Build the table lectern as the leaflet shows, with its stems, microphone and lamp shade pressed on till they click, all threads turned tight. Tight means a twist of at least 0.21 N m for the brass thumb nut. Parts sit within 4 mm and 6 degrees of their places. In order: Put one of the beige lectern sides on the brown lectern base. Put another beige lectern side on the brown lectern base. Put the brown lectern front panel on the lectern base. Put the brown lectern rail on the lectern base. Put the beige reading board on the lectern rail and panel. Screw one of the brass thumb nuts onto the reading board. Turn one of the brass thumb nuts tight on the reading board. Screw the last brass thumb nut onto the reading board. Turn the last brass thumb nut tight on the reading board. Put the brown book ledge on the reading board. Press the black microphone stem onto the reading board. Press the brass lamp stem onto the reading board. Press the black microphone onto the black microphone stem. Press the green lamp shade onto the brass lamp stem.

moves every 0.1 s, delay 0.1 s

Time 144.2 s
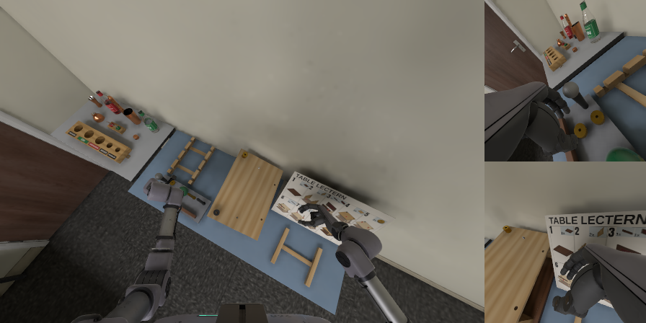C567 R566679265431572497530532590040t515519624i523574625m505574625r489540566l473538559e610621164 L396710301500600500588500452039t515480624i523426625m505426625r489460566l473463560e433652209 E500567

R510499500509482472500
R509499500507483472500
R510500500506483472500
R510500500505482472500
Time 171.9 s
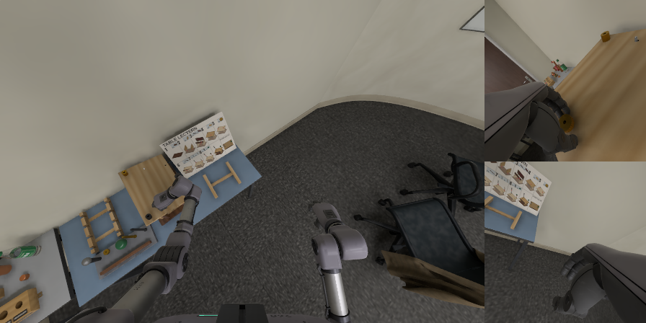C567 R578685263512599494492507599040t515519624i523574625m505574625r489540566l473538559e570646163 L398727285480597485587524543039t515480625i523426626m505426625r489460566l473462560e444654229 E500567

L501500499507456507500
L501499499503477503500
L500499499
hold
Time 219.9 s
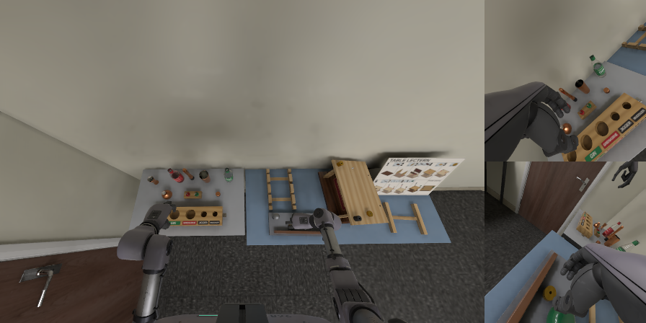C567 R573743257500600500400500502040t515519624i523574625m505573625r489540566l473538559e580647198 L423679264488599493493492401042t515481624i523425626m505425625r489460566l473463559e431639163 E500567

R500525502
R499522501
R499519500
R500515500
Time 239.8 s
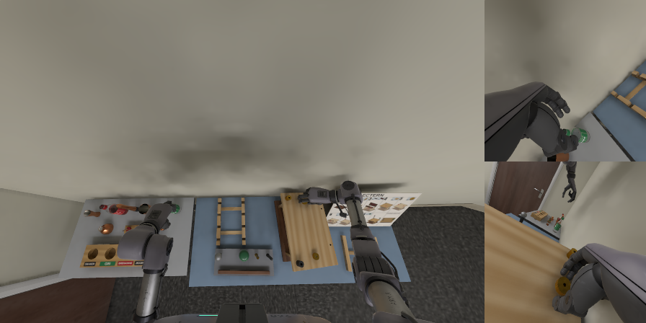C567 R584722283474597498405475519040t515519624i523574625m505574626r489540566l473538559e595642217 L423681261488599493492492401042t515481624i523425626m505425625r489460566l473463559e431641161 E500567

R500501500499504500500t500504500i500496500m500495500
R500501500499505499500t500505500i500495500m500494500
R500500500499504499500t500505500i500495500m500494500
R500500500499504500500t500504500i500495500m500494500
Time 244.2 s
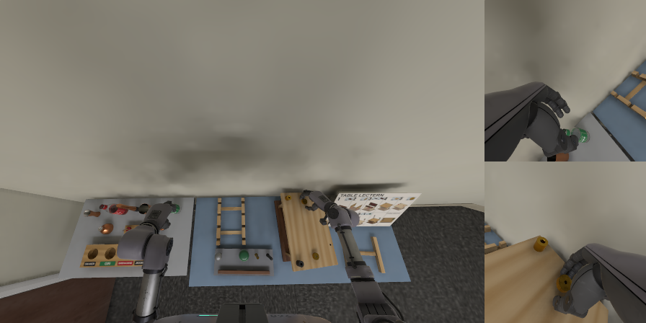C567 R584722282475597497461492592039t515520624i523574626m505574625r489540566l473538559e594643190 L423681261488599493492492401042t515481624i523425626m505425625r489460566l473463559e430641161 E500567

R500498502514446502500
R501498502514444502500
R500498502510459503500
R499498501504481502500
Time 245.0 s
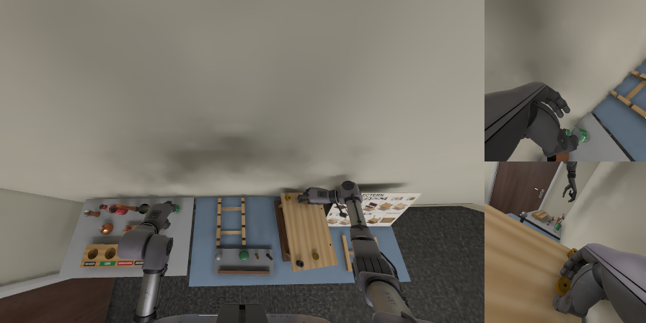C567 R584722283474597498405475519039t515520624i523574626m505574625r489540566l473538560e595642217 L423681261488599493492492401042t515481624i523425626m505425625r489460566l473463559e431641161 E500567

R500500500499502500500t500502500i500497500m500498500
R500500500499504500500t500504500i499494500m500496500
R500500500499505500500t500504500m500496500
R500500500499505500500t500504500i499494499m500496500
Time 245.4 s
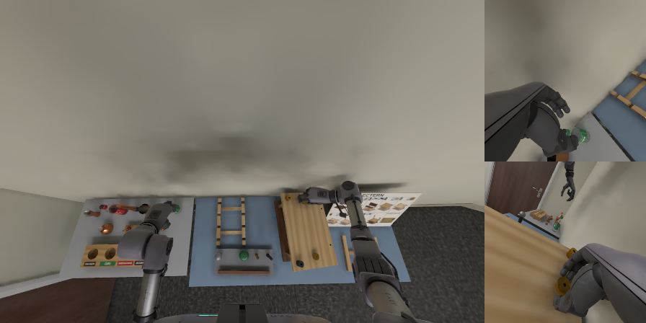C567 R584722283474597498406475522033t515523624i523570626m505571625r489540566l473538560e596642216 L423681261488599493492492401042t515481624i523425626m505425625r489460566l473463559e431641161 E500567

R500501500499505500500t500503500i499494499m500496500
R500501499499504500500t500503500i500495500m500496500
R500500499499505500500t500503500i500501500m500496500
R501500500498508500500t500504500m500496500
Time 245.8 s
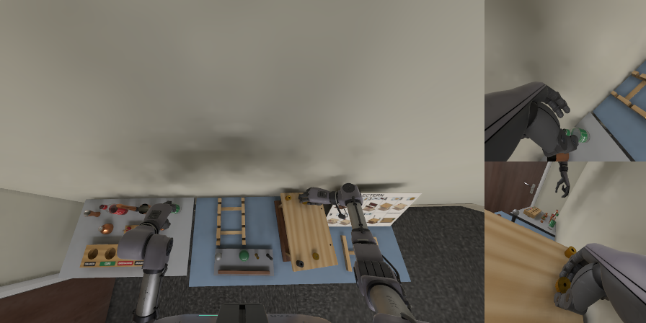C567 R584722283474597498408476529026t515526624i522565626m505567625r489540566l473538560e596642213 L423681261488599493492492401042t515481624i523425626m505425625r489460566l473463559e430641161 E500567

R501500500495518499500t501500500i500498500m500499500
R500500500492530499500t501506499i499493499m500497499r500500499l500500499
R500501498489541499500t501512497i499490498m500495498r500500497l500500497
R500501498488547499500t502517495i499489497m500492497
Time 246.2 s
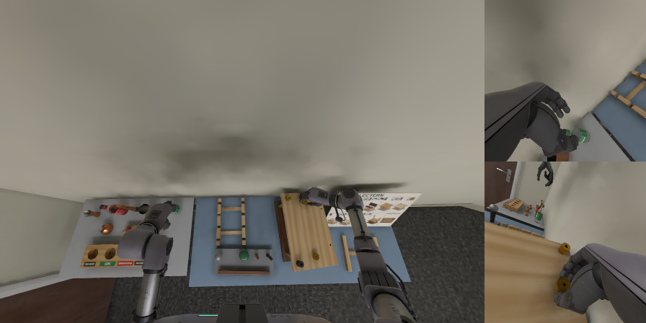C567 R584722283474597498418480553026t515526624i522566626m505567626r489540566l473538559e598642206 L423681261488599493492492401042t515481624i523425626m505425625r489460566l473463559e430641161 E500567

R501501499487549499500t502517495i499489497m500490496r500500497
R501500499488549499500t502517495i499488497r500500497l500500498
R500500499488547498500i499488496l500500498
R500500499488546498500r500500497l500500498
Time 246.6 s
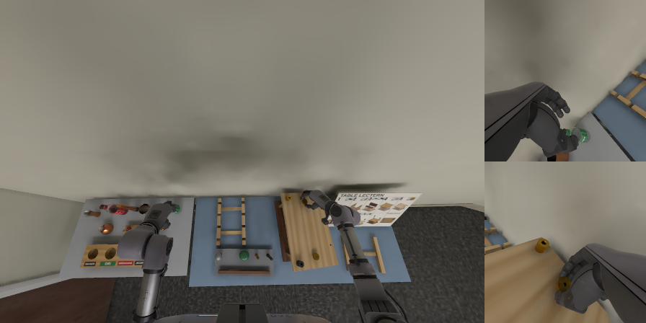C567 R584722283473596497472495596023t515529624i522565626m505566625r489540562l473538556e592644188 L423681261488599493492492401042t515481624i523425626m505425625r489460566l473463559e430641161 E500567

R500501499487548498500r500500497l500500498
R501501498487549498500
R500500498486551497500r500501497l500501498
R500500498486551497500
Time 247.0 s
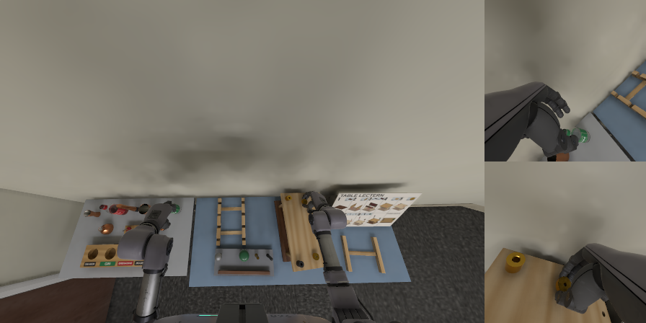C567 R583722283473596498547515587023t515529624i522566625m505567625r489540559l473538554e569651185 L423681261488599493492492401042t515481624i523425626m505425625r489460566l473463559e431641161 E500567

R500501498486551498500
R500501498486550498500r500501499l500501499
R500500498489536498500
R500500498494517499500
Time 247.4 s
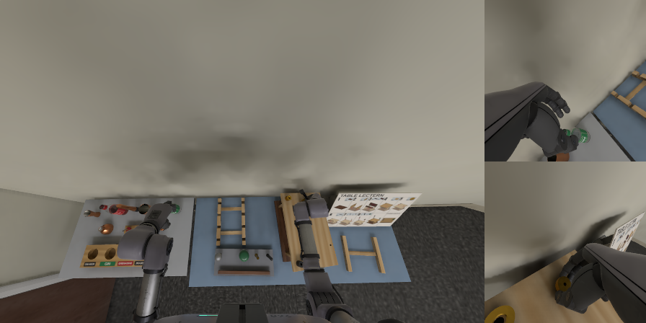C567 R583722283474596500589525538022t515529624i522566625m505566625r488541557l473539552e559653194 L423681261488599493492492401042t515481624i523425626m505425625r489460566l473463559e431641160 E500567

Rr500502499l500501499
hold
Rt501515495i499489497m500491496
R500500497499498500500t501507499i500495499m500496499r500499500
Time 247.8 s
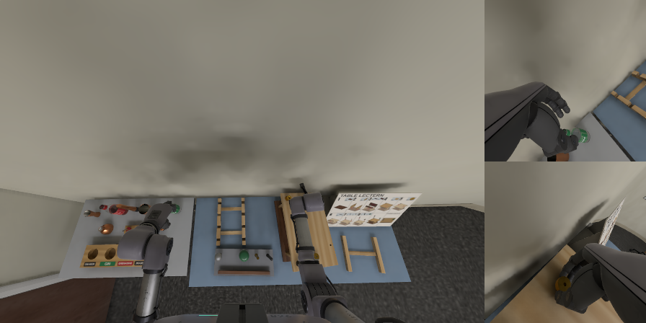C567 R583722283474597499594525523022t515529624i522565625m505566625r488543555l472540551e557653198 L423681261488599493492492401042t515481624i523425626m505425625r489460566l473463559e431641160 E500567

R500500497500496500500t500499500i500501500m500500501l500499501
R500500497501494500500m500501500r500499501
R500500498501493500500
R500500498502489500500t499499500i500500499m500501499
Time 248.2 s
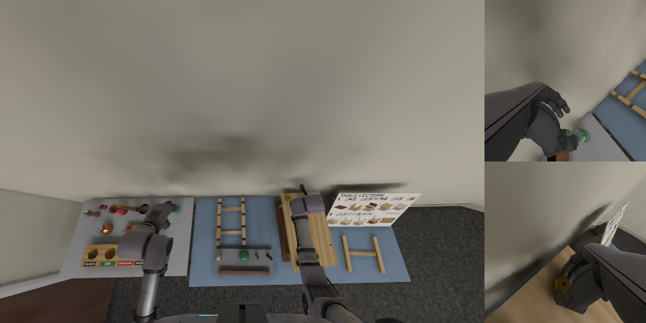C567 R584722283474597499592525530026t516527624i522568626m505568626r488542556l473539552e558653196 L423681261488599493492492401042t515481624i523425626m505425625r489460566l473463559e430641161 E500567

R500500499504483500500t500498500i500501500m500502500
R500500499506475500500t500494500i500505500m500506500r500499501l500500501
R500500500509467501500t500494500i501506500r500499505l500499504
R500500499511457502500r500499505l500499505
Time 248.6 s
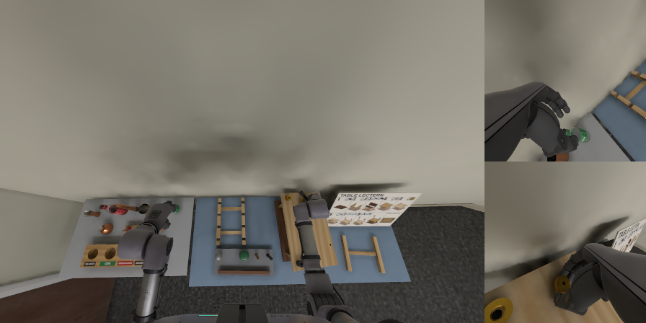C567 R583722283475597498579522557033t515523624i523571626m505571625r488542557l473539552e561653192 L423681261488599493492492401042t515481624i523425626m505425625r489460566l473463559e430641161 E500567

R501500499513449502500i500502500r500499506l500499505
R501500500515448501500t500499500r500499505l500499504
R501499500514451501500i500499500r500499504
R501499500513452502500
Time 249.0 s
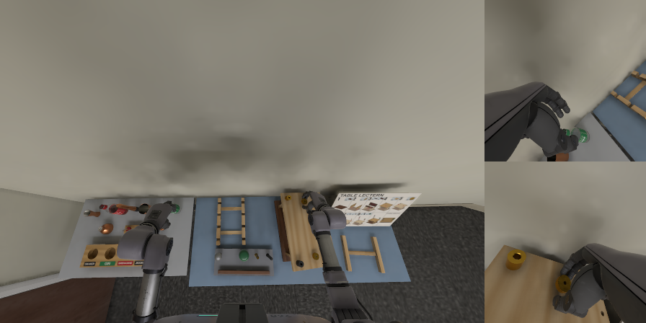C567 R583722282475597498520508598039t515520624i523574626m505574625r489540564l473537559e576649184 L423681261488599493492492401042t515481624i523425626m505425625r489460566l473463559e430641161 E500567

R501499501513453502500
R501499501513451502500r500500501
R501499501513450502500
R501498502513449503500
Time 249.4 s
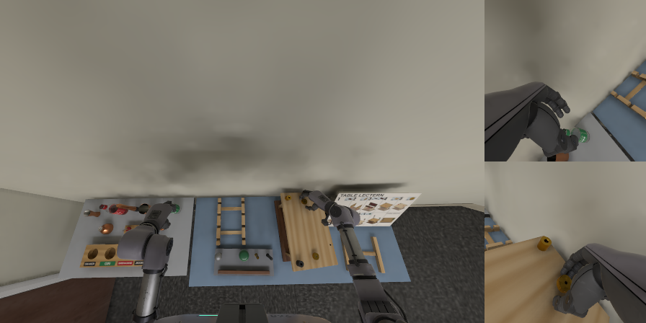C567 R584722282476597498452490587039t515520624i523574625m505574625r489540566l473537559e594643190 L423681261488599493492492401042t515481624i523425626m505425625r489460566l473463559e430641161 E500567

R500498502513448503500
R500499501514445502500
R499498501510460502500
R499498501504481502500
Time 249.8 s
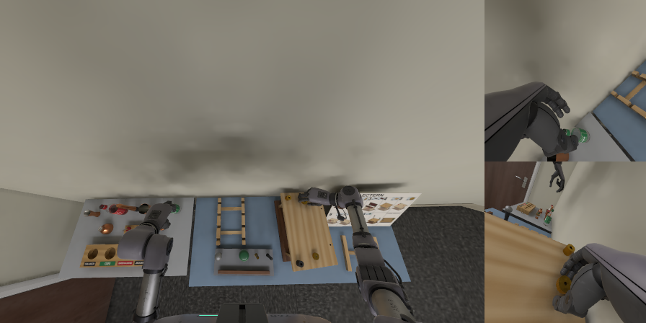C567 R584722283475597499407476527039t515520624i523574625m505574625r489540566l473537559e597642211 L423681261488599493492492401042t515481624i523425626m505425625r489460566l473463559e431641161 E500567

hold
hold
hold
hold
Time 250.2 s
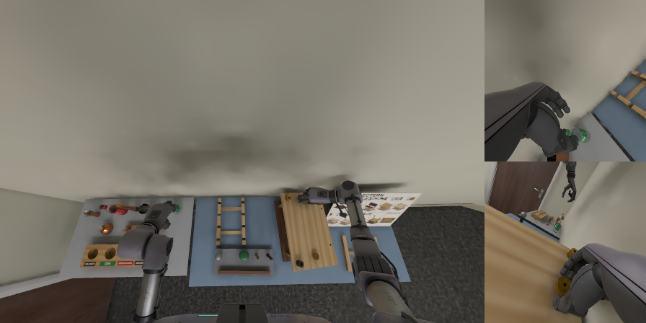C567 R584722283474597498405475519039t515520624i523574625m505574625r489540566l473537559e595642217 L423681261488599493492492401042t515481624i523425626m505425625r489460566l473463559e431641161 E500567

R500500500500502500500t500502500i500497500m500497500
R500501500499504500500t500505500i500495500m500495500
R500501500499504500500i500495500m500495500
R500500500499504500500t500504500i500495500m500495500
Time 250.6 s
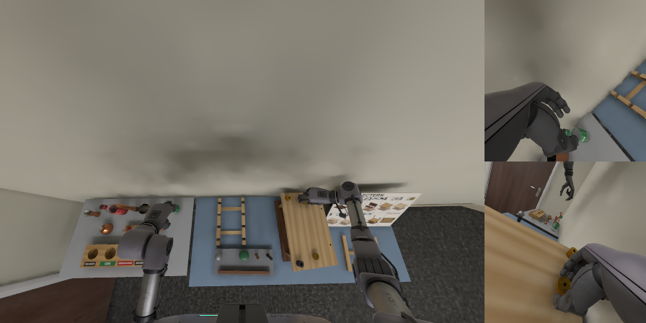C567 R584722283474597498406475523033t515523624i523570625m505570625r489540566l473537559e595642216 L423681261488599493492492401042t515481624i523425626m505425625r489460566l473463559e430641161 E500567

R500499500499505499500t500504500i500495500m500495500
R500500499498505499500i500495500m500495500
R500500499498505500500t500504500i499494500m500499500
R500500500498508500500t500503499i500498499m500497499
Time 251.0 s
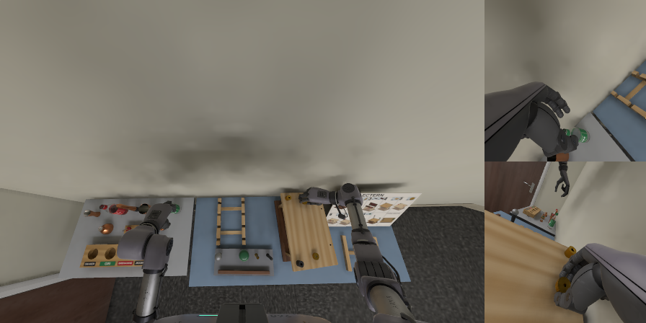C567 R584722283475597498407476529025t515526624i522566626m505566626r489540566l473537559e596642214 L423681261488599493492492401042t515481624i523425626m505425625r489460566l473463559e430641161 E500567

R500501499495519500500t501511497i500495498m500494497r500501498l500501498
R500501500492530499500t502518495i499491497m500490496r500500497l500500497
R501501499490540499500t503519494m500490496
R500500499488547499500i499490497m500490496r500500497l500500498
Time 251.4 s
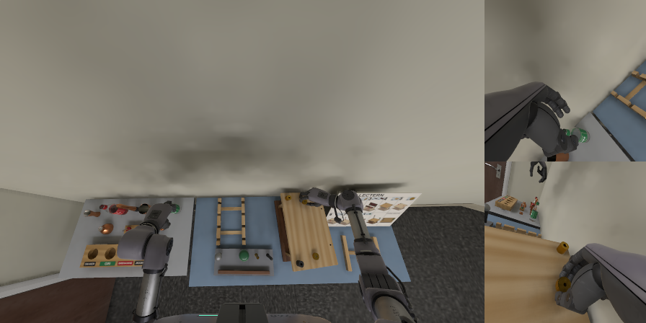C567 R584722283475597497422481559023t514528624i522565625m505566625r489540564l473538557e597642206 L423681261488599493492492401042t515481624i523425626m505425625r489460566l473463559e430641161 E500567

R500501499487550499500r500500497l500500498
R500500499488549499500t502517495i499489497m500489496l500500498
R500500499488547498500r500500497l500500498
R500500499488546498500
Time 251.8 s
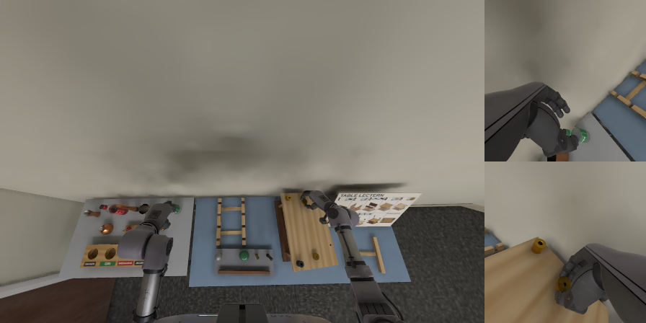C567 R584722283474596497489500599022t515529624i522566625m505566625r489540560l473537554e588645186 L423681261488599493492492401042t515481624i523425626m505425625r489460566l473463559e431641161 E500567

R500500499488547498500r500501497l500501498
R500500499487550498500
R500501499487549498500
R500501499486551498500t503517495r500501498l500501499
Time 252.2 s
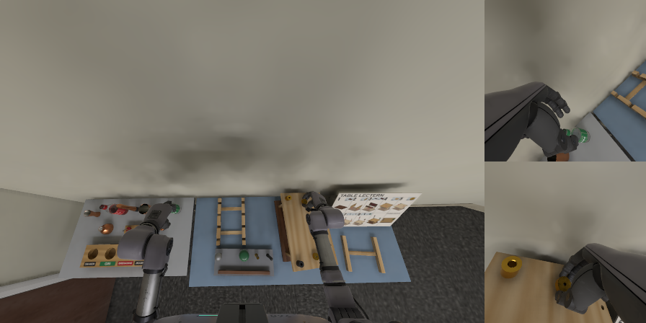C567 R583722283473596499556517581022t515529624i522566626m505566625r488541558l473538553e569651185 L423681261488599493492492401042t515481624i523425626m505425625r489460566l473463559e431641161 E500567

R500500499485550498500
R500500499485549498500
R499500498489536498500r500501499l500501499
R499500498495516498500
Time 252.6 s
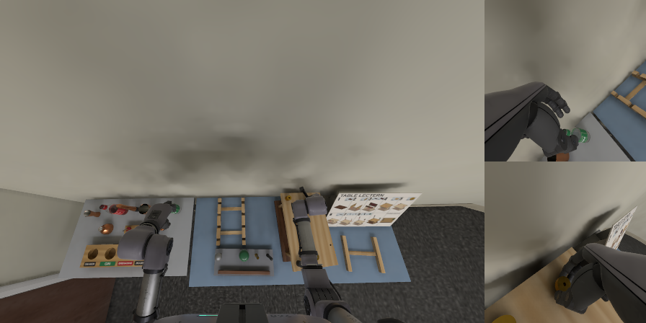C567 R583722283474597499593525526022t516529624i522566626m505566625r488542556l472539552e558653197 L423681261488599493492493401042t515481624i523425626m505425625r489460566l473463559e431641160 E500567

hold
R500500498499500500500
hold
Rt500515496i499489497m500491497
R499500498499498500500t500507499i500495499m500496499
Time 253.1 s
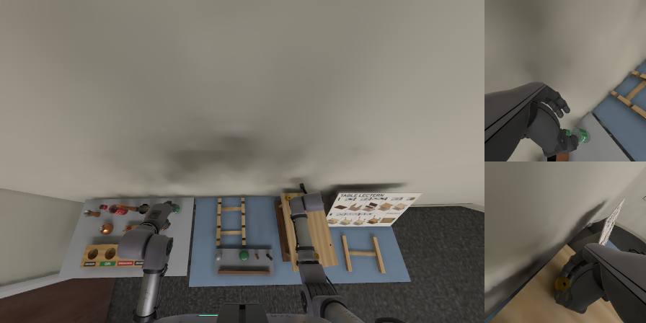C567 R583722283474597499594525523022t516529624i522566626m505565625r488543555l472540551e557653198 L423681261488599493492492401042t515481624i523425626m505425625r489460566l473463559e431641161 E500567

R499500499500496500500t500500499i500501500m500501500
R499500498501494500500t500499500
R500500498501493500500
R500500499503489501500t500499500i500500499m500500499
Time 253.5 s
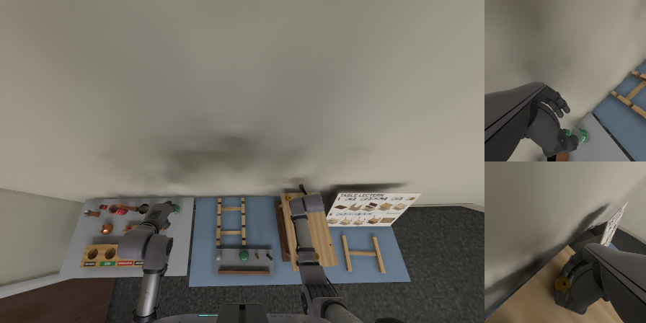C567 R583722283475597498592525530026t516527624i522568626m505567626r488543555l472540551e558653197 L423681261488599493492492401042t515481624i523425626m505425625r489460566l473463559e430641161 E500567

R500500500504483501500t500498500i500501500m500501500
R500500499507474501500t500494500i501506500m500506500r500499502l500499501
R500500500509466501500t499494500i501507500m500507500r500499505l500499504
R500500499512456501500i500505500m500505500r500497506
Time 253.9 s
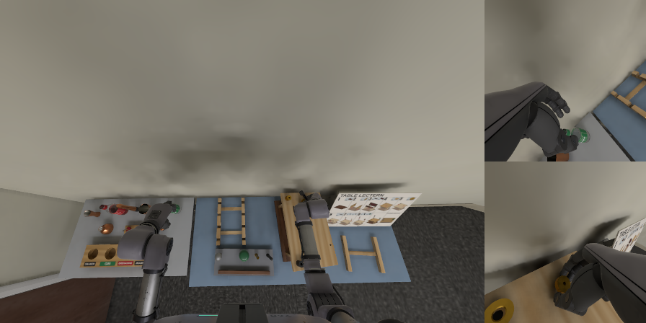C567 R583722283474597498575522563035t516523624i523573626m505572625r488542557l472539552e563652189 L423681261488599493492492401042t515481624i523425626m505425625r489460566l473463559e430641161 E500567

R501500500514449501500i500501500r500498506l500499505
R501499500514448501500r500499505l500499504
R501499500514451502500r500500504l500499504
R501499500514452502500r500500503
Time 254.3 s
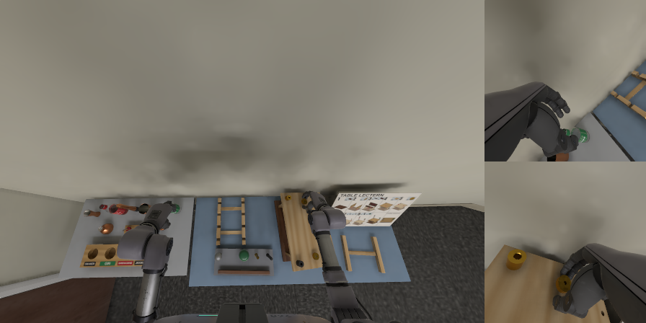C567 R583722282475597497512506599039t515521624i523574626m505574625r489540564l473538558e581647184 L423681261488599493492492401042t515481624i523425626m505425625r489460566l473463559e430641161 E500567

R502500500513452502500
R501499501512453502500
R500499501513452502500
R500499501513449502500
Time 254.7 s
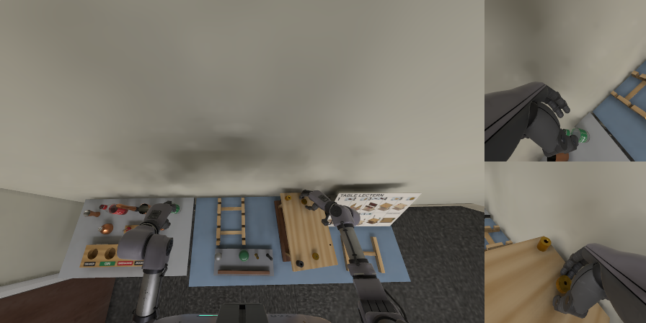C567 R584722282475597498444488582039t515520624i523574626m505574625r489540566l473538559e596643194 L423681261488599493492492401042t515481624i523425626m505425625r489460566l473463559e430641161 E500567

R501499502514447502500
R500499502514445502500
R500498501510459502500
R499498501504481502500
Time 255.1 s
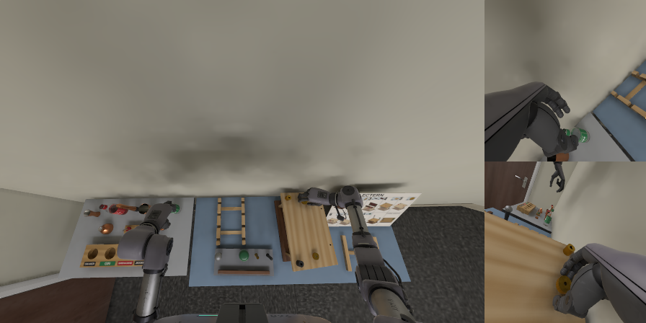C567 R584722283475597499406475523039t515520624i523574626m505574625r489540566l473538559e595642216 L423681261488599493492493401042t515481624i523425626m505425625r489460566l473463559e431641161 E500567

R500500498
hold
Ri500498500m500499500
R500500500499502500500t500503501i499495500m500495500
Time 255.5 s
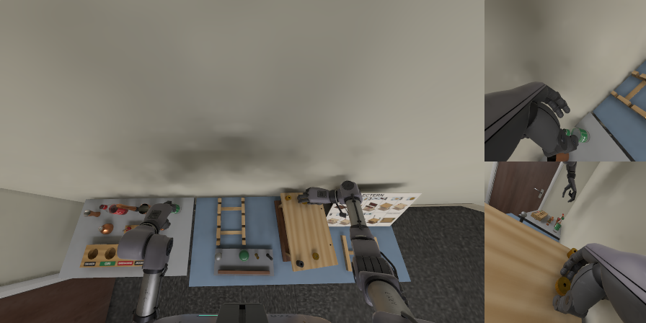C567 R584722283474597498405475519039t515520624i523574626m505574625r489540566l473538559e595642217 L423681261488599493492492401042t515481624i523425626m505425625r489460566l473463559e431641161 E500567

R500500500499503500500t500504501i499494500
R500500500499504499500i499494500m500495500
R500500500499505499500t500505500i499493500m500495500
R500500500499505500500t500506500i499493500m500495500
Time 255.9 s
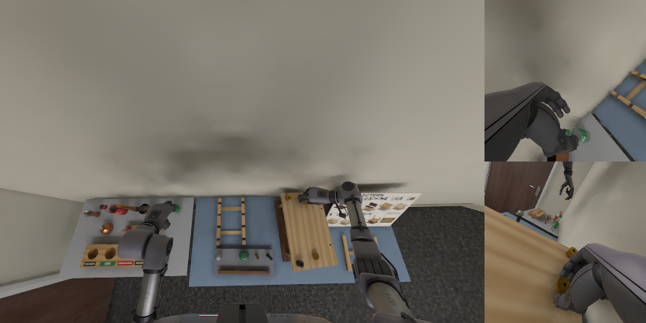C567 R584722283475597498406476525028t515525625i522567626m505568625r489540566l473538559e596642215 L423681261488599493492492401042t515481624i523425626m505425625r489460566l473463559e430641161 E500567

R500500500499504500500t500506500i499493500m500495500
R500500500498505500500t500503499i500497499m500499499
R500501500498507500500t501510497i499493498m500496498r500500499l500500499
R501501499496515500500t502518494i499490496m500492496r500500497l500500497
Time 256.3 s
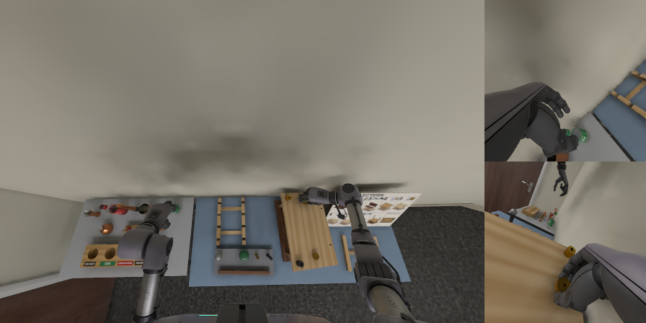C567 R584722283474597498409476533024t515526625i522565626m505566625r489540566l473538559e596642213 L423681261488599493492492401042t515481624i523425626m505425625r489460566l473463559e430641161 E500567

R501500499493526499500t503521493i499488496m500490496
R500500499490537499500r500500497
R500500499489545499500t503519494r500500497l500500498
R500501499488549498500l500500498
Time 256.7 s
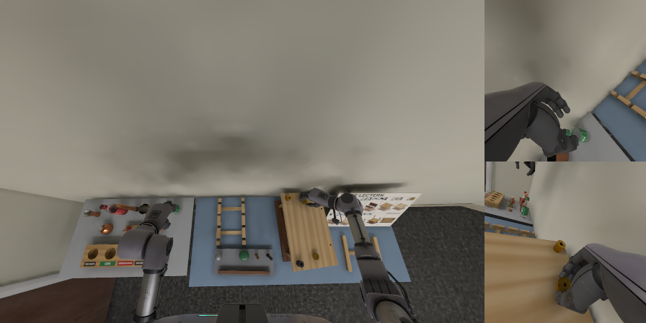C567 R584722283474597497436485575022t514528624i522565626m505565625r489540562l473538556e597642198 L423681261488599493492492401042t515481624i523425626m505425625r489460566l473463559e430641161 E500567

R500501499487549499500r500500497l500500498
R500500499488547499500i499487496r500501497l500501498
R500500499488547498500
R500500498488547498500r500501498l500501498
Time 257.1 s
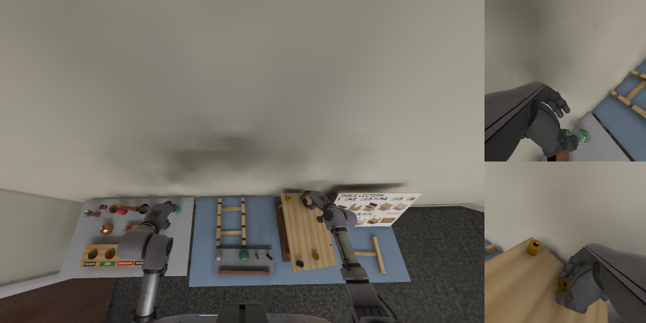C567 R583722283474596498501503600022t514528624i522565626m505566625r488541558l473539553e584646185 L423681261488599493492492401042t515481624i523425626m505425625r489460566l473463559e431641161 E500567

R500500498487548498500
R500500499486550498500r500501498l500501498
R500501499486551498500
R500500498486551498500
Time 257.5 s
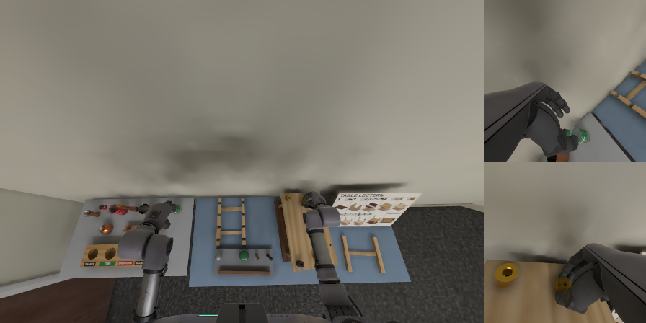C567 R583722283473596498558518580022t515529624i522565626m505566625r488542557l472539552e571650185 L423681261488599493492492401042t515481624i523425626m505425625r489460566l473463559e431641161 E500567

R499500498485551498500
R499500498488541498500
R499500498493522498500
hold
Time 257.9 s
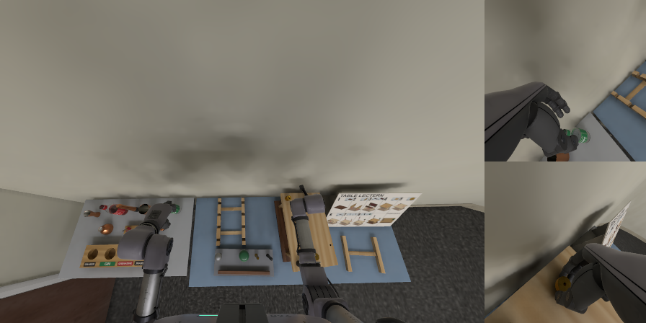C567 R583722283474597499594525524022t515529624i522565626m505566625r488542556l472540551e557653198 L423681261488599493492492401042t515481624i523425626m505425625r489460566l473463559e431641160 E500567

hold
R499500498499498500500t502514496i499489497m500492497r500501500
R499500498500495500500t501505499i500496499m500497499
R499499498501493500500t500499500i500501500m500501500r500499500
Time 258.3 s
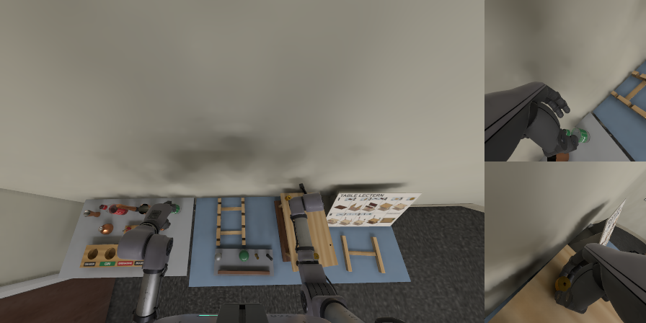C567 R583722283475597499593525526023t516528624i522566626m505566625r488543556l472540551e557653198 L423681261488599493492492401042t515481624i523425626m505425625r489460566l473463559e430641161 E500567

R499499498502492501500r500499500
R499500499503488501500t499499500
R500500499504481500500t499499500i500499500m500500499
R500500499507472500500t499497500i500501500m500502500
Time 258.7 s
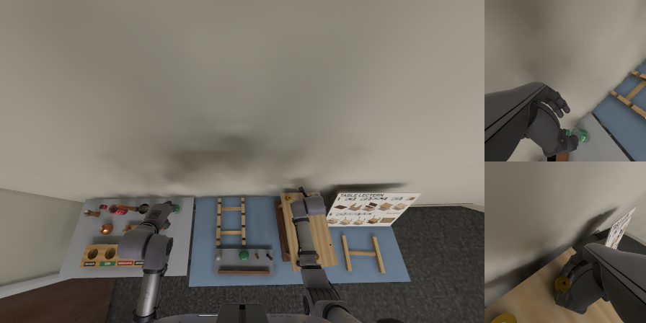C567 R583722283474597498588524540026t515527624i522568626m505568625r488542556l472540551e559653195 L423681261488599493492492401042t515481624i523425626m505425625r489460566l473463559e430641161 E500567

R500500499510464501500t500494500i501506499m500507500r500500502l500499502
R500501499512454502500t500494500i501508498m500507500r500499505l500499504
R500500499514448502500i501506499m500504500r500499505l501498505
R501499500514448501500t500498500i500501500r500499506l500499505
